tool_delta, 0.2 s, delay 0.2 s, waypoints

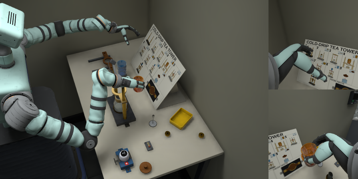R 4 975 918, 39 65 65, 86 -1 -50, 44, tips 13 10 104, 17 67 105, 3 66 105. L -19 973 1245, 64 64 -43, -56 0 -83, 81, tips 13 11 103, 18 -89 104, 3 -89 105. Base. Camera 2012, -1 75 67, 100 1 0

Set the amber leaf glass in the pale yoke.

R518451508497501503485t501521497i500486498m500493498 L501501500500500500499t500500500i500500500m500501501 B500500500
